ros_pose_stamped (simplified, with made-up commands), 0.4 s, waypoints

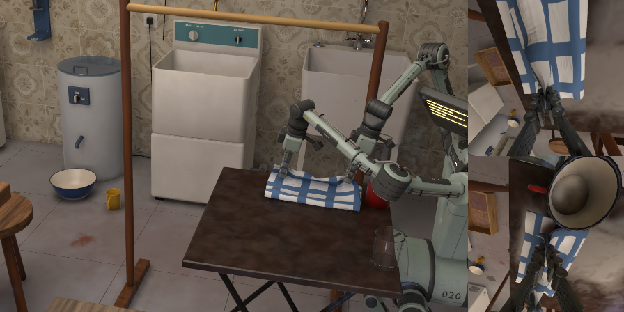R 459 148 848, 23 -4 -97, 0 100 -4, 4. L 667 155 843, 17 -22 -96, 0 98 -22, 5. Camera 584 1843 1664, 13 -90 -42, -98 -17 6
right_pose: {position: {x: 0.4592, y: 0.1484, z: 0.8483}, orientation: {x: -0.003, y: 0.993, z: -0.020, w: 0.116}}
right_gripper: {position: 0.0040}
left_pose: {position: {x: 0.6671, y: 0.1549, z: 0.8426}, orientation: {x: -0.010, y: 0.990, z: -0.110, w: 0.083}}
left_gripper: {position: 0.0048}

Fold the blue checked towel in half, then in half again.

right_pose: {position: {x: 0.4593, y: 0.1636, z: 0.8327}, orientation: {x: -0.002, y: 0.995, z: -0.004, w: 0.096}}
right_gripper: {position: 0.0055}
left_pose: {position: {x: 0.6678, y: 0.1719, z: 0.8246}, orientation: {x: -0.008, y: 0.995, z: -0.076, w: 0.070}}
left_gripper: {position: 0.0068}
